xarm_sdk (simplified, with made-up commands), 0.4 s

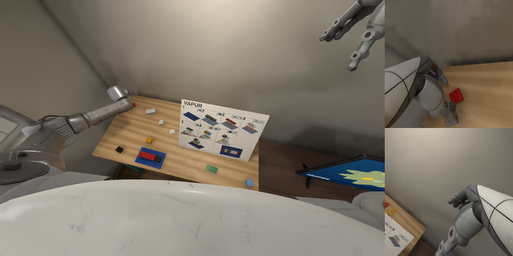R 510 -319 574, -1 -2 -100, 100 0 -1, 104, tips 9 -10 133, 25 112 135, 7 113 135, -11 113 131. L 710 502 31, 0 0 -100, -86 -51 0, 28, tips 15 -20 122, 17 -81 123, 7 -47 80, -11 -44 71. Base. Head 6 60. Camera 151 7 764, 47 5 -88, 10 -100 0
right.set_servo_cartesian([510.1, -319.4, 574.3, -179.6, 0.9, 90.0])
right.set_gripper_position(850)
right.move_thumb(8.8, -10.0, 133.1)
right.move_index(24.9, 112.3, 134.9)
right.move_middle(6.5, 112.7, 135.3)
right.move_ring(-11.4, 113.1, 131.3)
left.set_servo_cartesian([709.9, 502.0, 30.8, 179.8, -0.2, -59.2])
left.set_gripper_position(228)
left.move_thumb(14.7, -20.2, 121.8)
left.move_index(16.7, -81.1, 123.1)
left.move_middle(6.8, -47.3, 80.4)
left.move_ring(-10.7, -43.5, 71.1)
base.move(0.0, 0.0, 0.0)
head.move(5.6, 60.1)

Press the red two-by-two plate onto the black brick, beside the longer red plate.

right.set_servo_cartesian([510.0, -319.3, 574.4, -179.6, 0.8, 90.0])
left.set_servo_cartesian([709.1, 500.4, 5.5, 179.9, -0.2, -59.2])
left.set_gripper_position(211)
left.move_thumb(15.2, -23.2, 121.8)
left.move_index(17.2, -78.1, 123.1)
left.move_middle(6.8, -47.3, 80.5)
left.move_ring(-10.7, -43.5, 71.2)
base.move(0.0, 0.1, 0.0)
